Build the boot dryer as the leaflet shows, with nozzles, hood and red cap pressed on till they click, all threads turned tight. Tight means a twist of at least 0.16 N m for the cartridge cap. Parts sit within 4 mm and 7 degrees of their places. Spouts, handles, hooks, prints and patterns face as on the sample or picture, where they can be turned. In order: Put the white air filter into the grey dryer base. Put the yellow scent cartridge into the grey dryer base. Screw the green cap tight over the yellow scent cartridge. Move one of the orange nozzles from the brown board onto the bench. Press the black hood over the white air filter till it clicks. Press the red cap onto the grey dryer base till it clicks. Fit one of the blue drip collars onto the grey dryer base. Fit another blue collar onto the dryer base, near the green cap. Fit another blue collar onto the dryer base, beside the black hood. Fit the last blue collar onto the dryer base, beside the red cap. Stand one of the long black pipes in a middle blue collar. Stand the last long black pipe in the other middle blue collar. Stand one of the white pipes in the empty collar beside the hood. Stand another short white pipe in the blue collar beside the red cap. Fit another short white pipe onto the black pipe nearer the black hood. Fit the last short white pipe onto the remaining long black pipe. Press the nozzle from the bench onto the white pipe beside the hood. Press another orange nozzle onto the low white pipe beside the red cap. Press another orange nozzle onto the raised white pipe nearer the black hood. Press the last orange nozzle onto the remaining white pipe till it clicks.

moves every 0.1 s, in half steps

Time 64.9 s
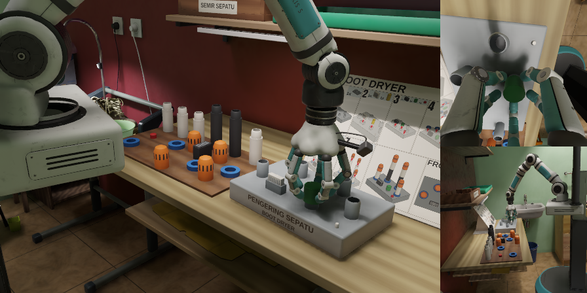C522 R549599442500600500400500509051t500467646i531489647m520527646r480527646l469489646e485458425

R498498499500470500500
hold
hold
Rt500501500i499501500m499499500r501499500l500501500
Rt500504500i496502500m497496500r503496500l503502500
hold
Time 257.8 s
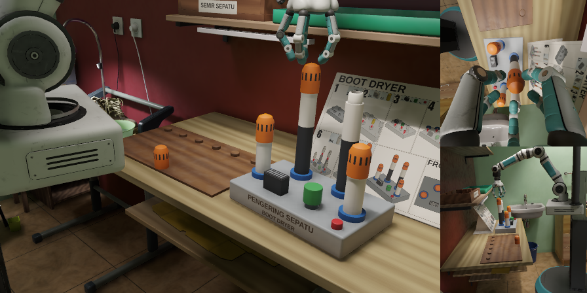C522 R547535480501600499597499474056t500464647i535489647m521530646r479529646l466489646e462444430

R422502527
R412528531
R410542533
R410552533
R413554533
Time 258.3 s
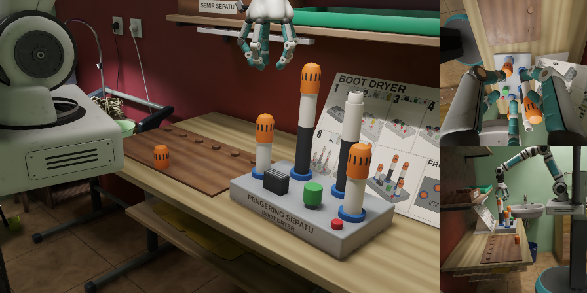C522 R525542489501600499596498473056t500464647i535489647m521530646r479529646l466489646e451440429

R415556534
R416556535502502501500
R416558532
R416558532
R416558532
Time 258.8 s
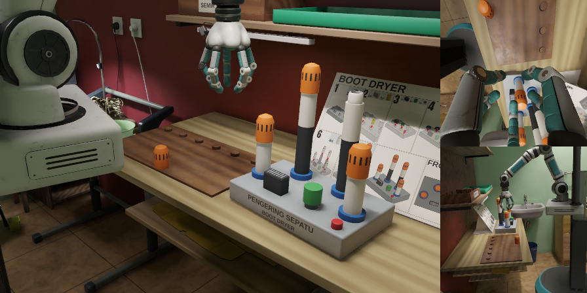C522 R505557497501600499596498472056t500464647i535489647m521530646r479529646l466489646e447440433

R416558532
R418560533503500502500
R419560532
R419560532
R419562532
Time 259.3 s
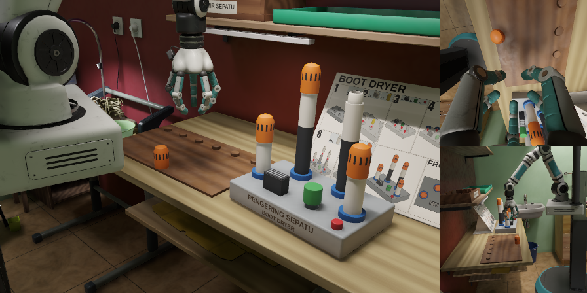C522 R483573507501600500596499472056t500464647i535489647m521530646r479529646l466489646e444443442

R422564531
R426568529
R434572525
R444574521
R462562514
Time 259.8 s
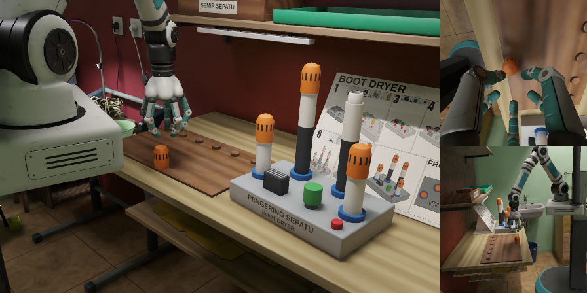C522 R462594515501600499596499472056t500464647i535489647m521530646r479529646l466489646e442450457

R478544506
R492522501
hold
hold
hold
hold
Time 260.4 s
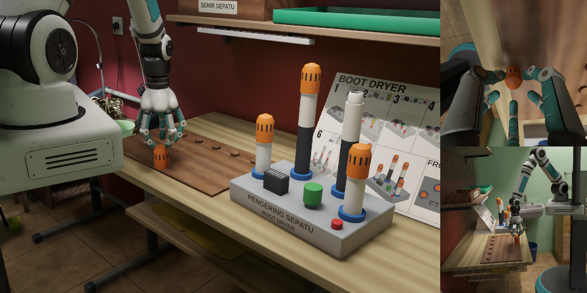C522 R459600517500600500596500472056t500464647i535489647m521530646r479529646l466489646e442453461

R498508499
R496518499
R496524499
R498524499502502501500
R500522497
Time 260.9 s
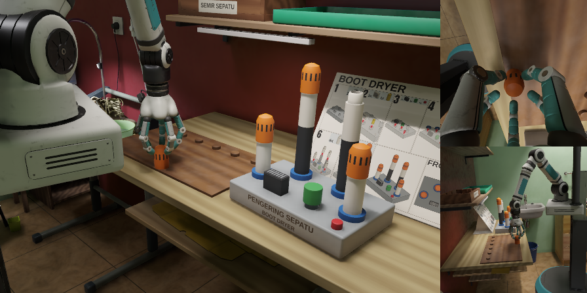C522 R458606517500600500596500471056t500464647i535489647m521530646r479529646l466489646e443456465

R500518497
R498510499
hold
R500498497
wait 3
Rt500504500i497501500m499498500r501498500l503501500
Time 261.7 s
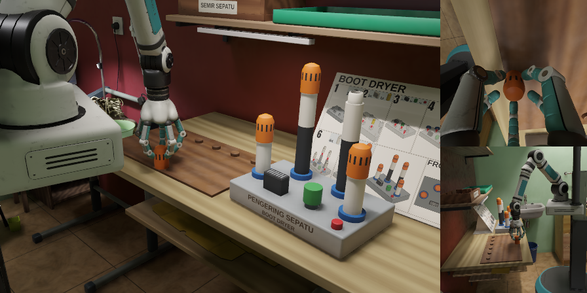C522 R458608517500600500596500471056t500464647i535489647m521530646r479529646l466489646e444457467

R500500497t500505500i495501500m498497500r502497500l504501500
Rt500505500i495501500m498497500r502497500l504501500
Rt500505500i495502500m498497500r502497500l504501500
Rt500505500i495502500m498497500r502497500l504501500
Rt500505500i495502500m498497500r502497500l504501500
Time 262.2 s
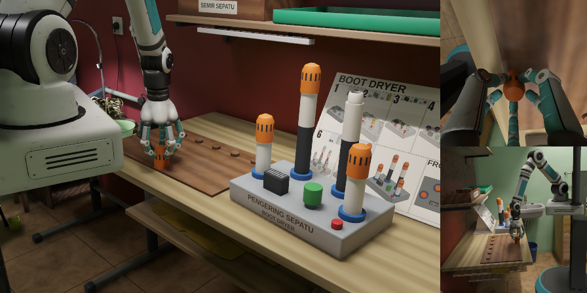C522 R459608517500600500596500471045t500472647i528491647m518526646r481525646l471491646e444458467

Rt500505500i495502500m498497500r503497500l504501500
Rt500505500i495502500m498497500r503497500l504501500
Rt500500499i499500499m501500500r500501500l504501500
R498498499t500506497i491503496m496493497r505493497l508502497
R498492499t500519490i475508485m485479487r515479486l523507486
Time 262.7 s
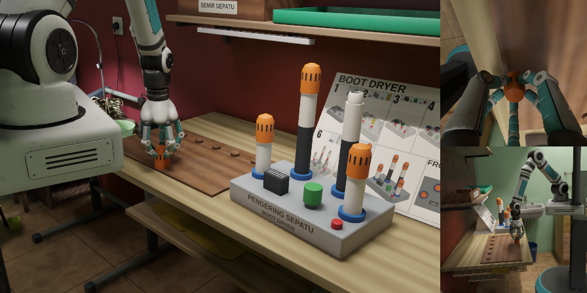C522 R458608517500600500596500471039t500476646i525492647m517523646r483524646l476492647e444458467

R500486497t500528482i462512472m477468474r523468474l536512473
R500488497t500531479i459513467m475466470r525465469l538513469
Rt500530480i460512468r524466470l537513470
Rt500529481l537513471
R500498497
R501496496
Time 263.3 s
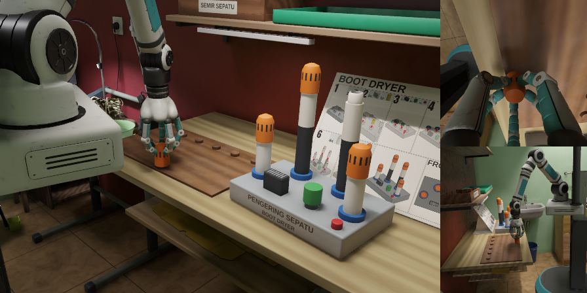C522 R458606517500600500596500471036t500478645i523493646m516523646r484523646l477492645e444457466

R513486490
R527474480
R545456466
R560442457
R569434452500500497500
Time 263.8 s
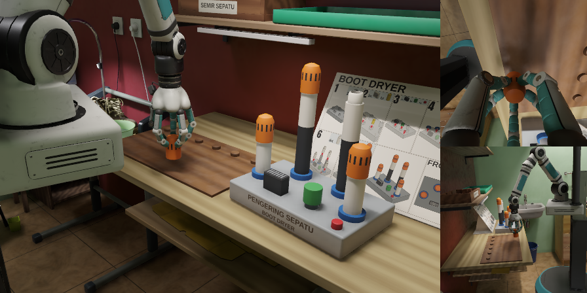C522 R469596510500600501596501471036t500478645i523493646m516523646r484523646l477492645e446451457

R573432449
R571432448l536514471
R571432448
R571432448500500497500
R571432448
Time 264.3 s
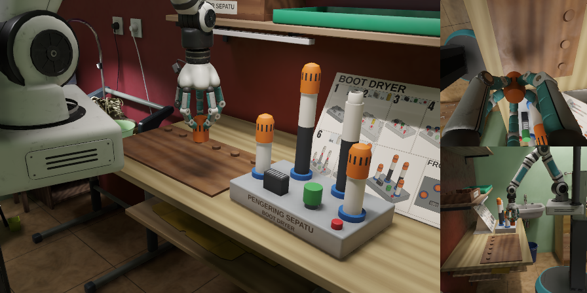C522 R489579497501600501596499471036t500478645i523493646m516523646r484523646l477492645e448443440

R571432448
R573434449
R573434449
R573434449500500497500
R574434448
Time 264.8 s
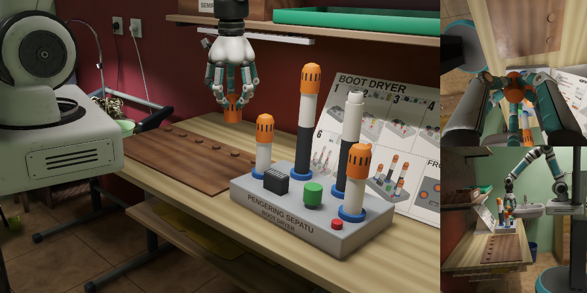C522 R509561484502600501596498472036t500478645i523493646m516523646r484523646l477492645e446439428

R574434448
R576436449t500528481i461512469m476466470l536515471
R577440447501500498500
R580442450
R583446449
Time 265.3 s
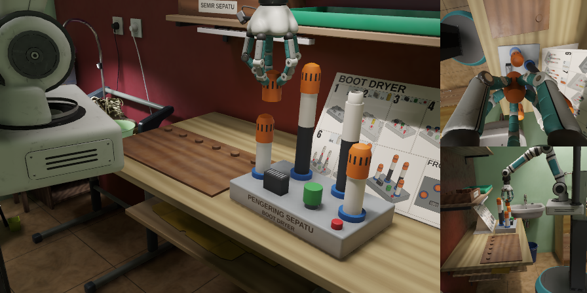C522 R530545471503600502596498472036t500478645i523493646m516523646r484523646l477493645e448438423

R586452455
R593456459497498500500
R596462465
R600470467
R598478469498498499500
